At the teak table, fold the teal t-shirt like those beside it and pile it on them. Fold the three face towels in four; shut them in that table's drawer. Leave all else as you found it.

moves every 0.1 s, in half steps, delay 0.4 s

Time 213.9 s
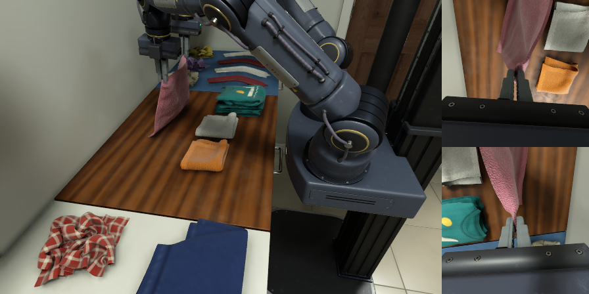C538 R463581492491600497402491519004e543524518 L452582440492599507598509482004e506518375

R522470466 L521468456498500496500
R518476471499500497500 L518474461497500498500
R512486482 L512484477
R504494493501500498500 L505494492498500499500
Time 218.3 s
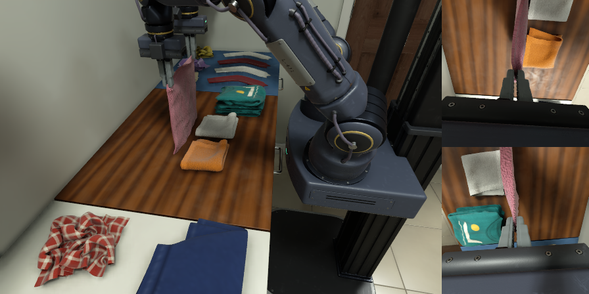C538 R470579477500600500402500519004e541521512 L459579421500600500598500481004e512511362

R439544513503500507500e456546483 L439544510500500507500
R440546511502498508500 L439546510502500508500
R440548511502500508500 L440548511502500508500
R443544511503500509500 L441546510501500510500
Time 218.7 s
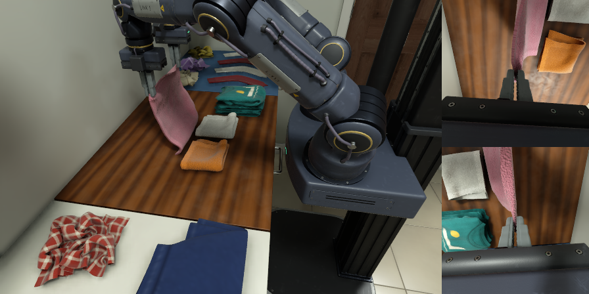C538 R455587480500600500402501519004e529529508 L444587424500600500598500481004e503520370

R443542511502500511500 L444544509502500511500
R447540511503500514500 L447540509503500514500
R453536510503500514500 L450536508502500516500
R459530509504500517500 L457530508502500516500
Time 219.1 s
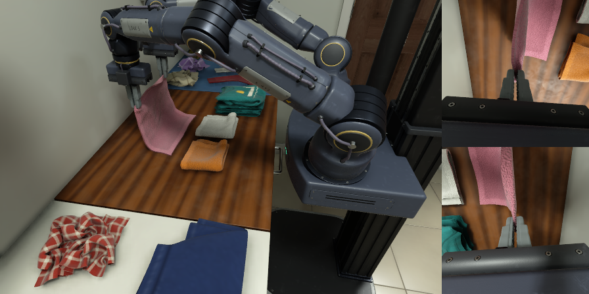C538 R441598483495600501402495519004e521539504 L430598427495600501598505481004e496531377

R464526508504500517500 L465526506503500514500
R481516504 L480516501502500511500
hold
hold
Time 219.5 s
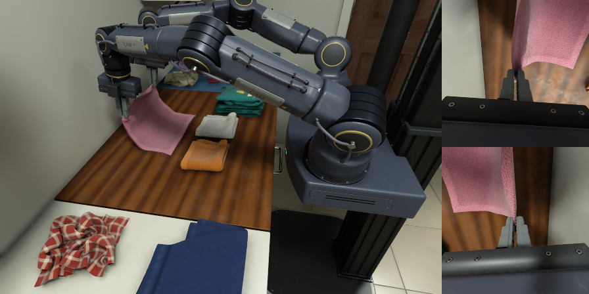C538 R429607485486599503403486519004e515546500 L419607429485599503597515482004e492540382

R503498499
hold
hold
hold
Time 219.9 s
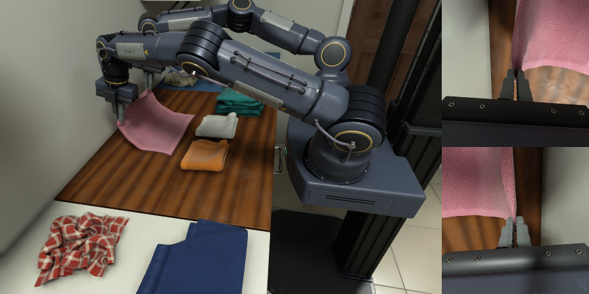C538 R425610486480598504404480518004e514549500 L415610429480598504596521482004e491543383

R524498496501500503500 L524498496501500503500e503482481
R546500492501500506500e535474546 L546500492500500504500e513458458
R561500490502500508500e545468555 L561500487500500507500
R565506487502500511500 L564506486501500510500
R565520487503500514500 L565520485503500514500
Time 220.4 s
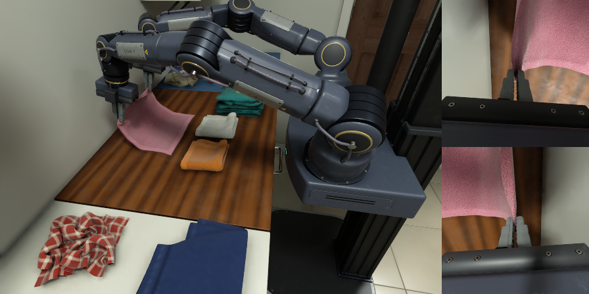C538 R426610486480598504404480518004e514549499 L415610429479598504596521482004e491543383

R564532489504500517500 L562532485504500517500
R560542489504500519500 L559542486504500519500
R554548490505500522500 L555548488504500524500
R548552493504500524500e521486511 L547552490504500524500
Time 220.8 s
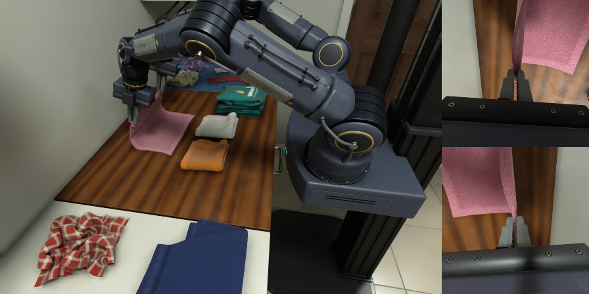C538 R438612483473596505406473518004e523541510 L428612427473596505594528482004e496531373

R539552494504500524500e509498508 L538552493505500522500
R527548496504500519500 L525548495504498519500
R519544496504500517500 L520544494504498517500
R509524497502500511500 L512526496501500510500
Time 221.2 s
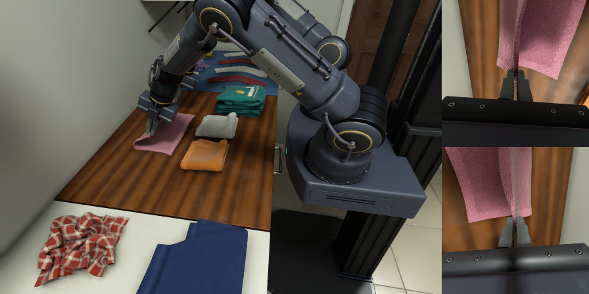C538 R451622481458591508411458517004e532534516 L440622425457590508588544483004e503520371

R504506498
hold
hold
hold
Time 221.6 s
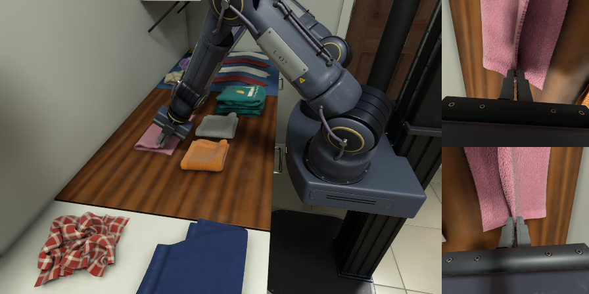C538 R456632480446584510418445515004e533534517 L445632424446583510582555484004e508518386

hold
R508500498501500503500 L508500495
R516502498 L515502495501500503500
R518502497501500503500 L518504495
R517502496 L516504494501500503500
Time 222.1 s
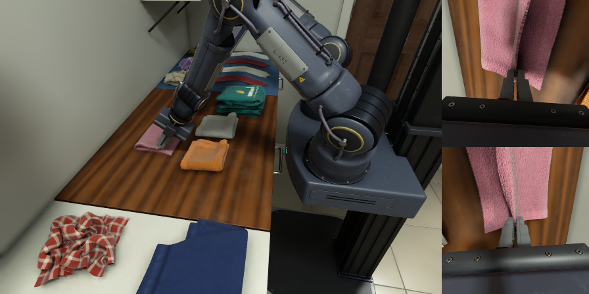C538 R456632480446583510418445515004e532535517 L445632424445583510581556484004e508518387

R511500498
hold
hold
L502500497
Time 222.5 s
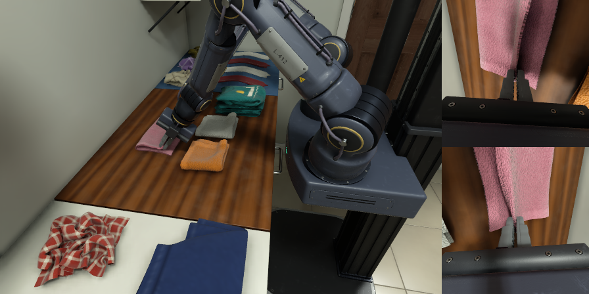C538 R458633480445583510419444515004e533535518 L447633423444582511581557484004e508518387

hold
hold
hold
R501500498501502503510 L501498498500498500508
R501500498502502501516 L501500498500498500515
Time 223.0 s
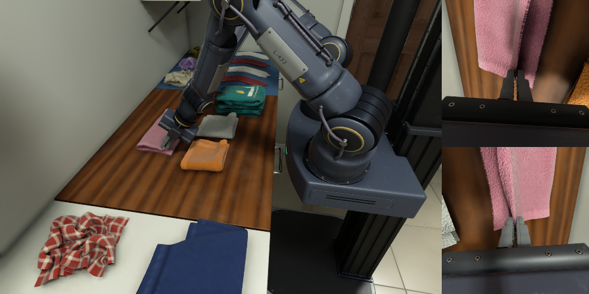C538 R459633479444583510419444515004e533535518 L448633423444582511580557484004e508518386

R502498501500500500500 L501498498
R502496501 L502496497
R507494497 L508494498
R512492496 L513494499
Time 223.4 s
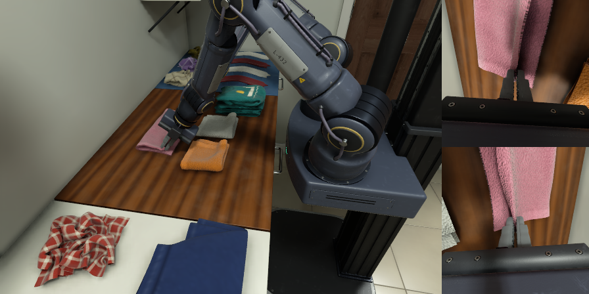C538 R459633479444582511419443516004e533535518 L448633423444582511581557485004e508518386

R518492495 L518492497
R523490494 L523490494
R528484494 L526484493
R528482494 L528482494
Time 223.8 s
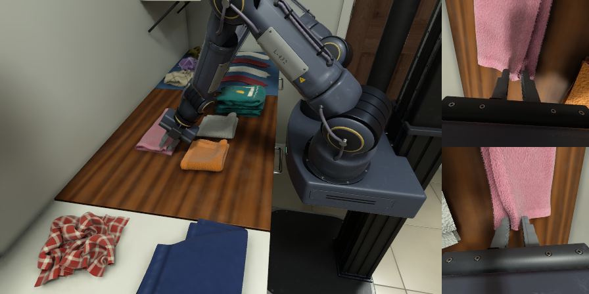C538 R460633479444582510419443515020e534535518 L449633422444582510581557485019e508517386

R517486496 L518488497
L507496497
hold
L501498498
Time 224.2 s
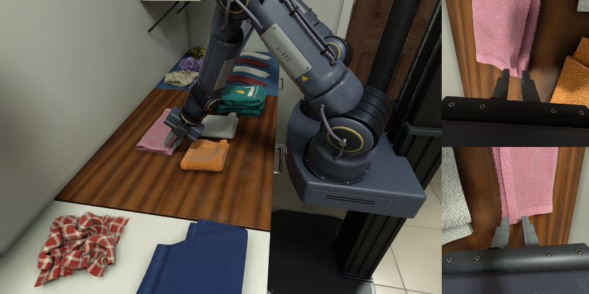C538 R465630478444582510419443516020e536532518 L454630422444582510581557485019e510515384

hold
L501498498
R501492498497506498500 L503494492
R501486498492512495503 L504488486501500498500e512488496
R501480498490514494500 L507484481499500497500
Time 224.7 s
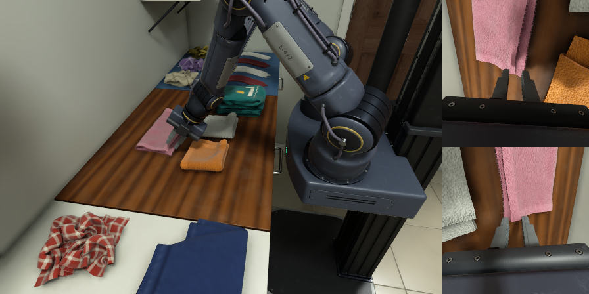C538 R466629478444582510419443516020e537530518 L455629421444582510581557485019e512513384

R501480498488514492500 L507484481499502497503
R502480497485516493500 L507484478499500497500
R501480498485518493500 L507484474499500494500
R501482498487518491500 L509482475
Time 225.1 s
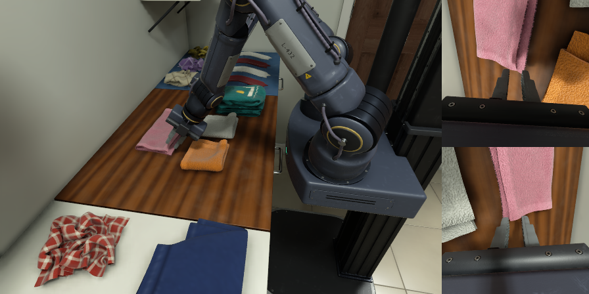C538 R466627478447584510419446523020e538529518 L456627419445583510581556485019e513512383

R501482498487518491503 L509482475499500497500
R501486498485520490500 L508484472499500494500
R502488501485522490500 L508484472499500494500
R500492500485522490500 L510486470
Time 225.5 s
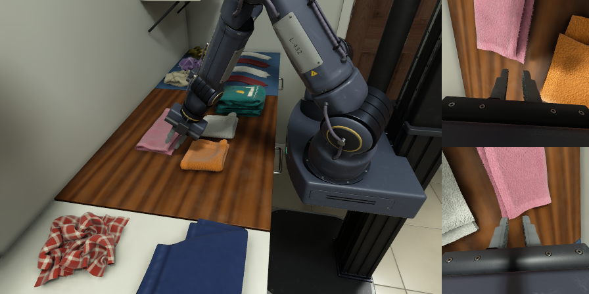C538 R466623478453588508420454538023e540526518 L457624415447584510583554484022e517508380

R497492501487524491500 L511488469499500497503
R494494501489526491500 L511488469499500494500
R491494499488526490503e486516503 L509488468
R490496501488526490500e487520506 L510490466499500497500
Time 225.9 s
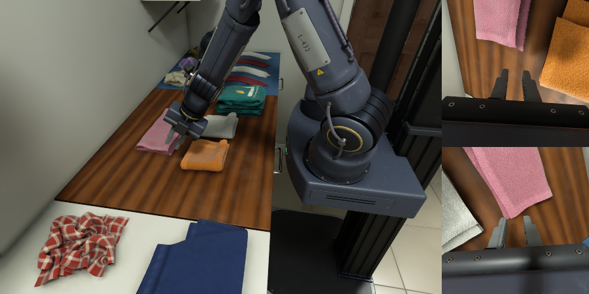C538 R466620478461592504424465555026e541526518 L459620409450586510584551484022e520505375

R488496504488526490504 L511490464499500494500
R486494503488526490500 L511490464
R484496502488526490500 L511490464499500497500
R485496505488526490500 L511492464499500494500
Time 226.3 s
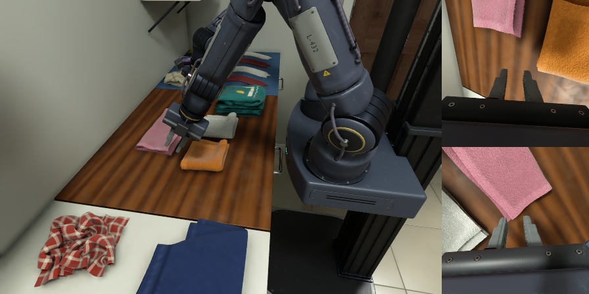C538 R464619478468595502435477572026e540528518 L461618402452587509586549484025e523503368

R485498505487526491500 L511492464499500494503
R486498503487528491503 L511492464
R489498502488526490500 L513494465499500497500
R489498502489526488500 L513494465499500494500
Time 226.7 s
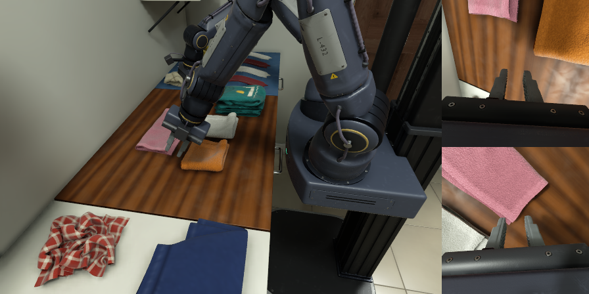C538 R461619479476597498449489586030e537531518 L463616394455589508587546483025e526501360

R489500502490526489500 L512494467
R492504502492526490500 L513494468499500497500
R493506503494526491500 L514494471500500496500
R492506505494524491500 L512494470499498494500
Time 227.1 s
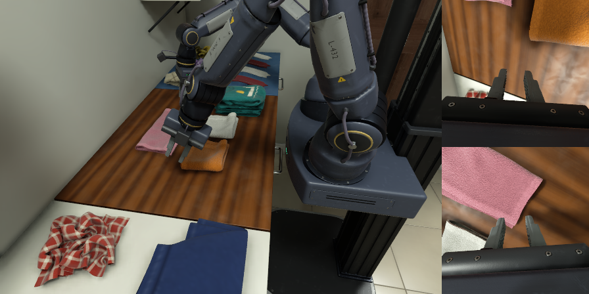C538 R458619480483598492467502595033e534534518 L465615386458590508589543483028e529501353

R492506502494522491500 L513496473498500496500
R492506502494522491500e485522497 L515496474498500496500
R492508502494522491500 L515496474500500496500
R493510503495520492500 L515496476500500496500
